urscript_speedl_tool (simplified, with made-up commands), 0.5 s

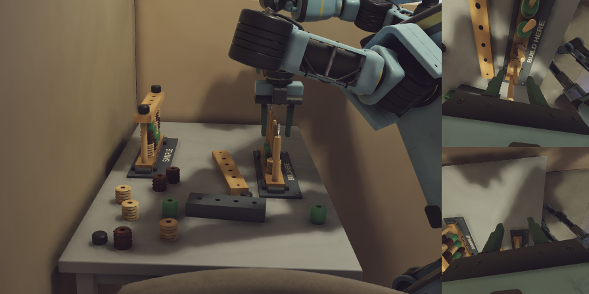R 153 282 1638, -1 100 0, 99 1 14, 50. L 145 366 1252, 0 100 0, 100 0 -1, 47. Base. Camera 504, 1 31 95, 100 -3 0

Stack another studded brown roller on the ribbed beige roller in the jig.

right: speedl(in_tool([0.000, 0.000, 0.000, 0.00, 0.00, 0.00]), a=5)
right: rq_move(138)
left: speedl(in_tool([-0.017, -0.073, -0.129, 0.00, -0.01, 0.00]), a=5)
left: rq_move(138)
set_base([0.000, 0.000, 0.000])
